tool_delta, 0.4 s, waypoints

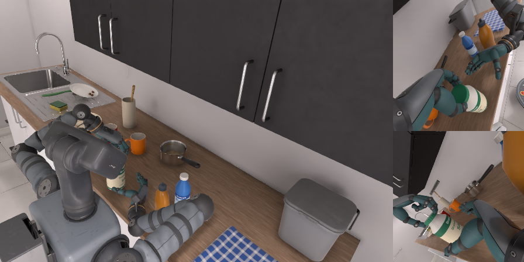R -210 751 833, -76 3 65, 65 0 76, 96, tips 15 -12 123, 21 106 124, 4 106 125, -13 106 121, -28 104 102. L -276 682 902, 0 100 0, -99 0 -13, 47, tips 15 -17 124, 24 -78 125, 6 -81 125, -10 -43 56, -22 -42 51. Camera 872, 5 51 86, 100 -9 0

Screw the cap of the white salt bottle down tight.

R500500500t500499501i500501500m500501500r500500500l500501499 L466484494500500438485t502466490i498517497m500518496r500500500l501500500
